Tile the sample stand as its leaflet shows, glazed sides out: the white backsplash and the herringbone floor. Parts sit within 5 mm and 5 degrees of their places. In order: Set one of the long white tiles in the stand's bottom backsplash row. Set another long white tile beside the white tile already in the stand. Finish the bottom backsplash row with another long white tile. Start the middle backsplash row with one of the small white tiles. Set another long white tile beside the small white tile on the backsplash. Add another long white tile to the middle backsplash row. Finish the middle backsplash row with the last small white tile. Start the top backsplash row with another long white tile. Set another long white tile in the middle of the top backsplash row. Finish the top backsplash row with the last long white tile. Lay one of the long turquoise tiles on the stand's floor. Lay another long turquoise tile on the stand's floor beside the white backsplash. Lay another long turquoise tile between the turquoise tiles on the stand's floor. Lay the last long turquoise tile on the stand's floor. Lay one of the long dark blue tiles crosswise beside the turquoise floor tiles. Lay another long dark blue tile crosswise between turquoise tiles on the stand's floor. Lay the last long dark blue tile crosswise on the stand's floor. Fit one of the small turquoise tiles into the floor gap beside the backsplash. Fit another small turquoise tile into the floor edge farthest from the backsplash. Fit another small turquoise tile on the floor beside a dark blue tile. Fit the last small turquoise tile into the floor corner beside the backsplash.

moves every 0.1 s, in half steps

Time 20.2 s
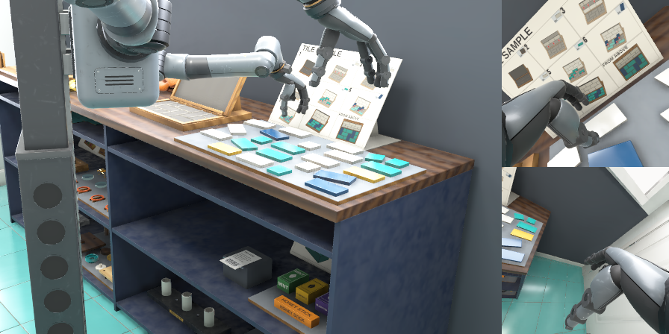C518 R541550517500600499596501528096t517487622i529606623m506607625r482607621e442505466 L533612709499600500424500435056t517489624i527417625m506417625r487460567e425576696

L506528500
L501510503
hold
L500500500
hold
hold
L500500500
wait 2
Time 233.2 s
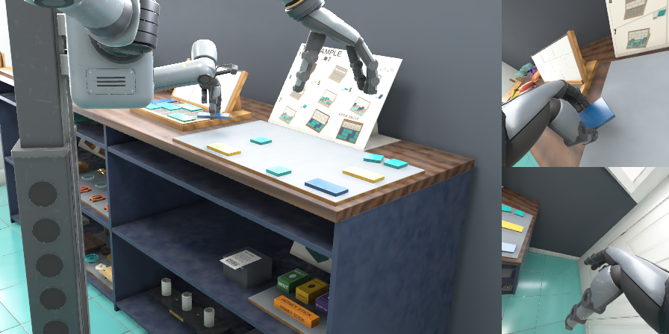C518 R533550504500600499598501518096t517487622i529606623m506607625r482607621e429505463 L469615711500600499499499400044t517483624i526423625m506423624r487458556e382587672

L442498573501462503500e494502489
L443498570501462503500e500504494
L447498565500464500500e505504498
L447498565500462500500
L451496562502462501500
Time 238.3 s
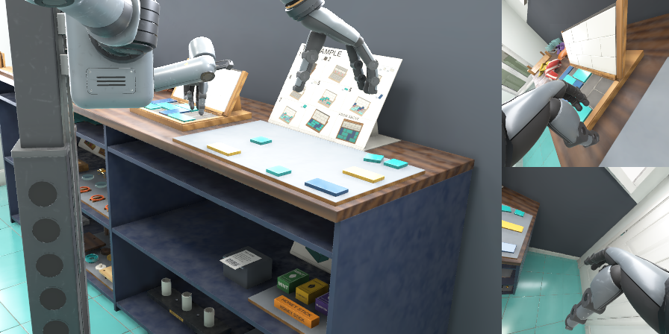C518 R533550504500600499598501518096t517487622i529606623m506607625r482607621e429505463 L459614716499600501530501405054t517488624i527418625m506418624r487460567e383590668

L560504410498536499500e508502506
L560502412498536499500e516504509
L560502412498536499500e523506514
L560502412498534499500e531508515
L560502412498536499500e537510515
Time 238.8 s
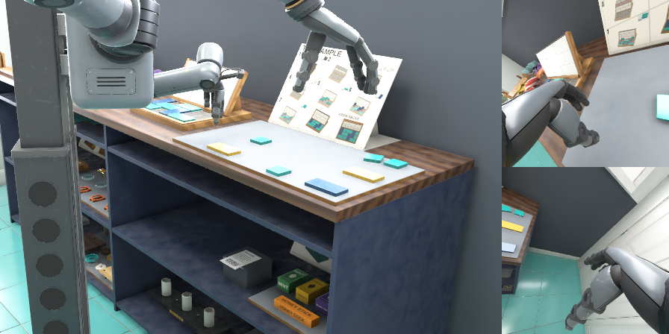C518 R533550504500600499598501518096t517487622i529606623m506607625r482607621e429505463 L475614692499600501497501400054t517488624i527418625m506418624r487460567e388591672

L562502413498536499500e544510514
L560502412498536499500e549512512
L560502412498536499500e555514507
L560502412498536499500e560516505
L562502413498536499500e565516501
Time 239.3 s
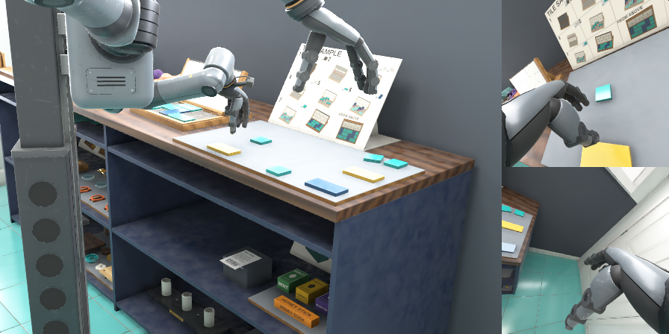C518 R533550504500600499598501518096t517487622i529606623m506607625r482607621e429505463 L490615670499600501467500406054t517488624i527418625m506418624r487460567e402594675

L562504411498536499500e566514497
L560502410498536499500e568514491
L560502412498536499500e570512488
L559502414498532499500e570510483
L560502412498528499500e573508476
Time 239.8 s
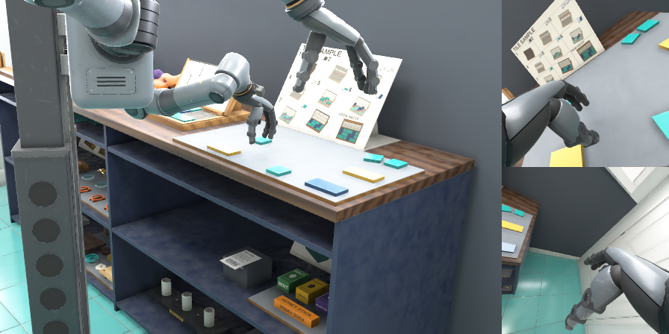C518 R533550504500600499598501518096t517487622i529606623m506607625r482607621e429505463 L508616644499600501436500423054t517488624i527418625m506418624r487460567e422598672

L560502410498522499500
L560502412498514499500
L560502412
L560502412498502499500
L558500411e575492438
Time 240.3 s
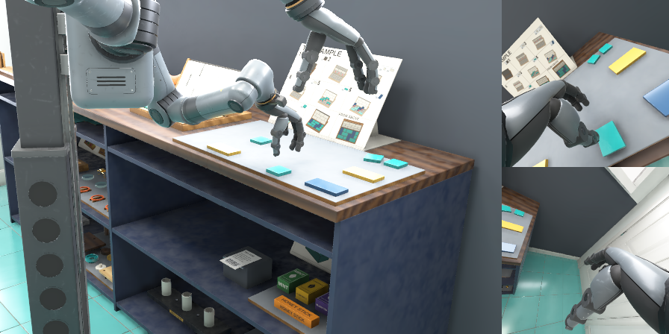C518 R533550504500600499598501518096t517487622i529606623m506607625r482607621e429505463 L525616619499600500427500431054t517488624i527418625m506418624r487460567e443599658

L557500413e573486439
L560502412e568482433
L560504412e561476430
L556504415e556472432
L552508420
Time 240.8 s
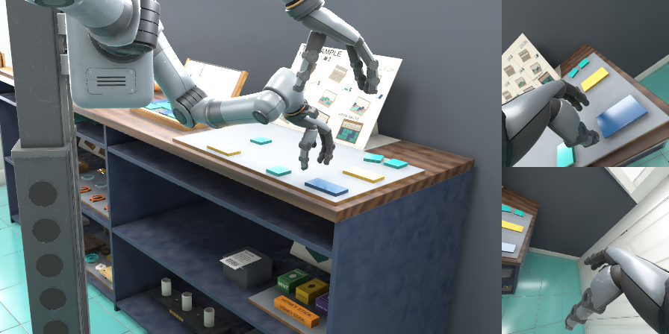C518 R533550504500600499598501518096t517487622i529606623m506607625r482607621e429505463 L539617598499600500427500431054t517488624i527418625m506418624r487460567e461594640

L539518442
L523524466e521482480
L510518487e516488504
L503508499e509494510
Le503498508
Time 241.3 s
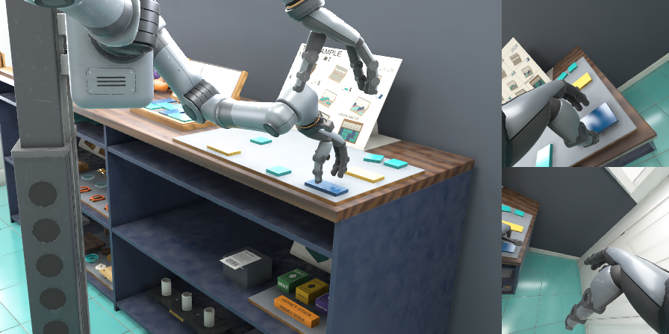C518 R533550504500600499598501518096t517487622i529606623m506607625r482607621e429505463 L547621587500600500427500431054t517488624i527418625m506418624r487460567e467589634

hold
L500500500
hold
hold
L499500502
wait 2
L497512501
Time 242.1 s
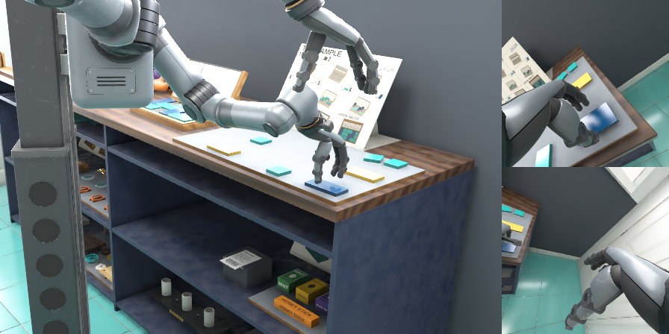C518 R533550504500600499598501518096t517487622i529606623m506607625r482607621e429505463 L547621587500600500427500431054t517488624i527418625m506418624r487460567e467589635

L497524503501498503500
L497528501
L498524499
L499516502
hold
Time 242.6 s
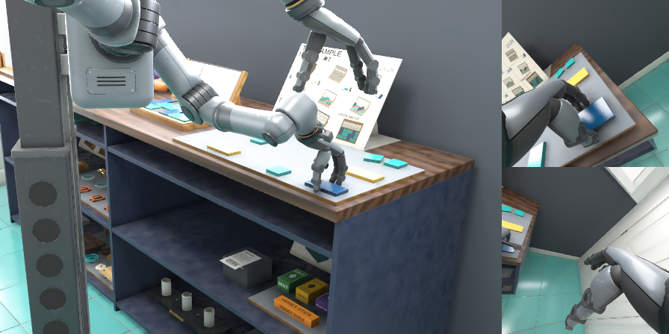C518 R533550503500600499598501518096t517487622i529606623m506607625r482607621e429505463 L546627587499600501428500431054t517488624i527418625m506418624r487460567e466590634

hold
Lt500498499i500503500m500503500
Lt500492499i499508500m500508500
Lt500488500i499512500m500512500
L498504499t500497500i499512500m500510500
Lt500498500i500498500m500500499
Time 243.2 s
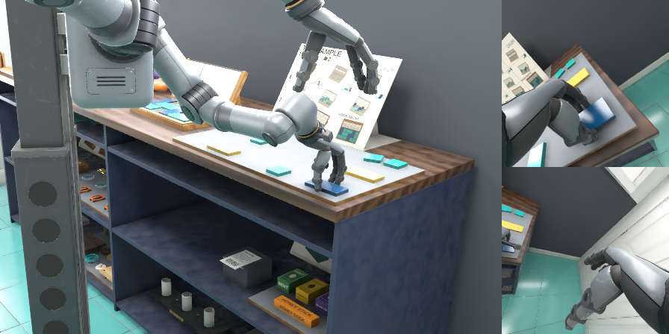C518 R533550504500600499598501518096t517487622i529606623m506607625r482607621e429505463 L546627587500600501428500431044t517485624i526425625m506425625r487460567e466590634

Lt501492499i500498499m500500499r500500498
Lt501486498i500499499m500501498r500500497
Lt501489499i500501500m500504499r500500497
Lt500489499i500505500m500507499r500500497
Lt500490499r500500497
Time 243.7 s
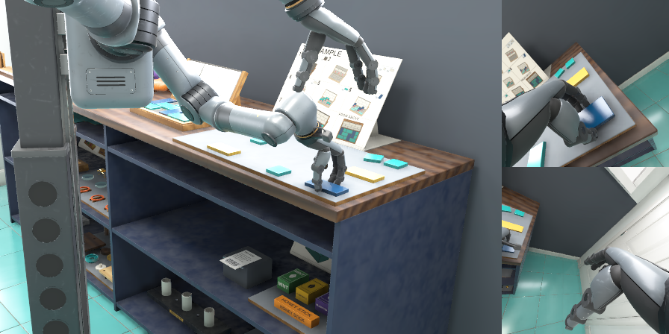C518 R533550503500600499598501518096t517487622i529606623m506607625r482607621e429505463 L546627587499600501428500431044t517483624i526423625m506423624r487460563e466590634

Lr500500497
hold
L499494502r500500497
L498474504
L489458521500498500500
